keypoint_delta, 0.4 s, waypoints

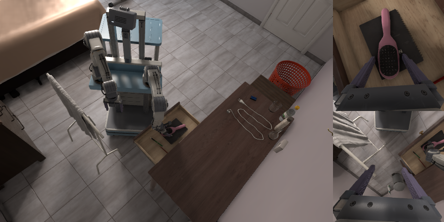R -205 1159 665, 0 100 0, 100 0 -3, 80. L 185 1580 724, 46 87 21, 41 0 -91, 80. Camera 1619, 10 86 50, 99 -11 0

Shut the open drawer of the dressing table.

R434510540506500528496499473 L460421510493495511526498469
